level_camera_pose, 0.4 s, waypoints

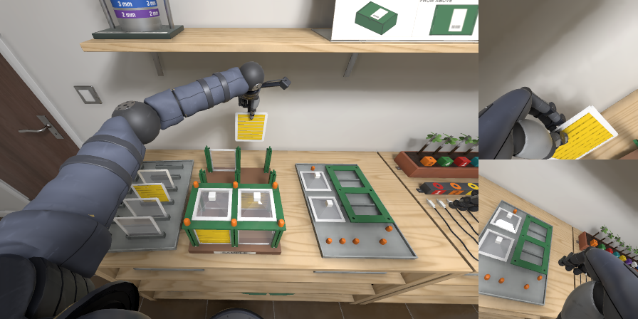R 467 345 155, 0 100 0, 31 0 95, 96, tips 15 -12 123, 21 106 124, 4 106 125, -13 107 122, -28 104 102. L 49 361 622, 0 100 7, -2 7 -100, 0, tips 15 -43 124, 24 -54 125, 6 -54 125, -11 -42 56, -22 -41 51. Base. Head 18 44. Camera 694, 0 70 72, 100 0 0
R617586289500600500531500595096t500500500i500500500m500500500r500500500l500500500 L512590406500600507498507400000t500500500i500500500m500500500r500500500l500500500 B500500500 E500500

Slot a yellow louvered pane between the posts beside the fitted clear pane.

L516591400500600507498507400000t508455468i494525487m498523485l501501501
